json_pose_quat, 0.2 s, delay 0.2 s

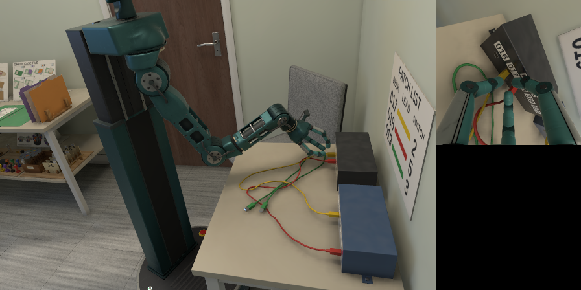R 485 386 68, 72 29 -63, 62 -69 38, 20, tips 0 -19 152, 14 8 151, -17 10 152. Base. Camera 868 -619 744, -58 64 -50, 79 60 -14
{"arm": {"position": [0.485, 0.386, 0.068], "rotation": [0.028, 0.812, 0.395, 0.428], "gripper": 0.020, "thumb": [0.000, -0.019, 0.152], "index": [0.014, 0.008, 0.151], "middle": [-0.017, 0.010, 0.152]}, "base": [0.000, 0.000, 0.000]}

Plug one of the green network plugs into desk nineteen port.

{"arm": {"position": [0.460, 0.323, 0.087], "rotation": [0.096, 0.873, 0.244, 0.412], "gripper": 0.030, "thumb": [0.000, -0.023, 0.152], "index": [0.019, 0.011, 0.152], "middle": [-0.020, 0.012, 0.152]}}
